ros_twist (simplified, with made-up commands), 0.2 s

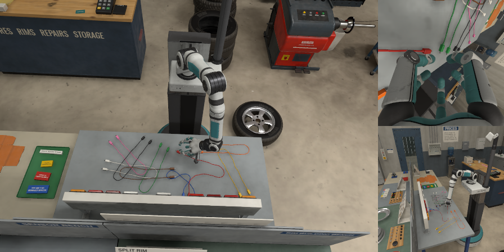R 430 0 946, -22 -74 -64, -71 -32 63, 50, tips 0 -33 146, 31 -10 146, 19 26 146, -19 27 146, -32 -10 146. Base. Camera 1206 4 2393, -55 1 -84, -3 100 4

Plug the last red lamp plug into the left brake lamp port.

twist: {linear: {x: -0.026, y: -0.021, z: -0.032}, angular: {x: 0.01, y: -0.03, z: -0.23}}
gripper: {position: 0.050}
thumb: {thumb_x: 0.000, thumb_y: 0.000, thumb_z: 0.000}
index: {index_x: 0.000, index_y: 0.000, index_z: 0.000}
middle: {middle_x: 0.000, middle_y: 0.000, middle_z: 0.000}
ring: {ring_x: 0.000, ring_y: 0.000, ring_z: 0.000}
little: {little_x: 0.000, little_y: 0.000, little_z: 0.000}
cmd_vel: {linear: {x: 0.000, y: 0.000}, angular: {z: 0.00}}
